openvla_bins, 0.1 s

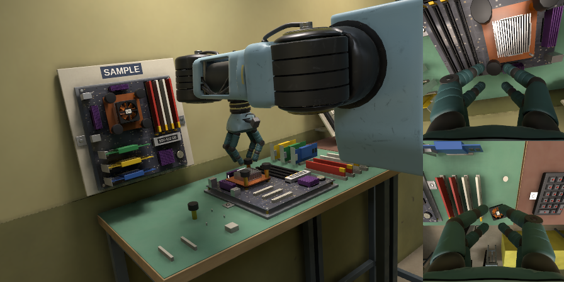R 428 -54 1040, 11 97 22, 81 -22 54, 16, tips 19 -16 131, 19 16 131, -19 16 131, -19 -17 131. L 98 47 1005, 11 97 22, -91 19 -36, 29, tips 19 23 131, 19 -22 131, -19 -23 131, -19 23 131. Base. Camera 350, -11 -97 -22

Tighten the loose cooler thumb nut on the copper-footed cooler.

128 128 128 128 128 128 37 128 128 128 128 128 128 128 128 128 128 128 128 127 128 127 126 115 125 67 128 128 128 128 128 128 128 128 128 128 128 128 128 128 128
